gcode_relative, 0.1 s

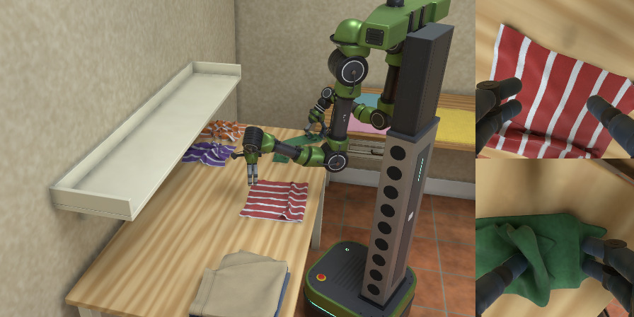R 466 -240 18, -1 0 -100, -53 -85 0, 50, tips 0 -34 145, 12 33 146, -12 33 146. L 365 428 131, 0 1 -100, 70 -71 -1, 60, tips 0 39 145, 12 -38 147, -12 -38 147. Base. Camera -659 1669 1182, 57 -64 -51, -76 -65 -2

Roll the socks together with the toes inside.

T1 G91 G1 X0.7 Y0.6 Z0.9 A0.0 B0.0 C0.0 S37.5
T1 M100 (thumb) 0.0 7.2 -1.1
T1 M100 (index) 0.0 -6.9 -1.3
T1 M100 (middle) 0.0 -6.9 -1.3
T2 G91 G1 X0.0 Y0.0 Z0.0 A0.0 B0.0 C0.0 S60.2
